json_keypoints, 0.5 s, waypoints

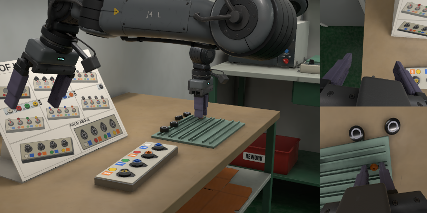R 291 -448 34, 0 0 -100, 0 -100 0, 26. L 326 295 228, 42 11 -90, -12 -98 -18, 94. Base. Camera -308 916 430, 47 -85 -24, -87 -49 0
{"right": {"points": [291.0, -447.2, 154.0, 291.4, -424.6, 33.9, 291.4, -470.7, 34.0]}, "left": {"points": [275.1, 281.0, 335.5, 319.3, 239.0, 217.5, 332.6, 350.3, 237.9]}, "base": [0.0, 0.0, 0.000]}

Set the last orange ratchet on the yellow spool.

{"right": {"points": [290.9, -447.4, 151.2, 291.4, -437.9, 31.2, 291.4, -458.1, 31.3]}, "left": {"points": [275.3, 281.0, 335.6, 319.3, 238.9, 217.5, 332.5, 350.3, 237.7]}, "base": [-0.1, -0.2, 0.000]}
